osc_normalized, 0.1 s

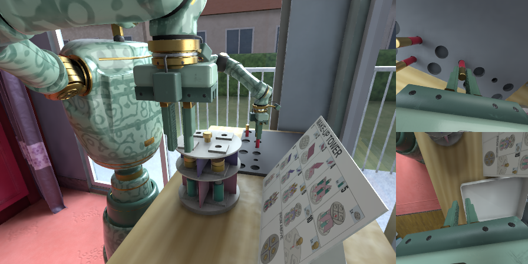R 533 -338 330, -1 0 -100, 97 23 -1, 17. L 517 347 77, 0 0 -100, 46 -89 0, 16. Base. Camera 704 -593 469, -45 82 -37, 88 47 -4

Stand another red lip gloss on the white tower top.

[0.000, 0.000, 0.000, 0.000, 0.000, 0.000, 0.69, 0.000, -0.005, 0.122, -0.001, -0.002, -0.054, 0.76, 0.000, 0.000, 0.000]
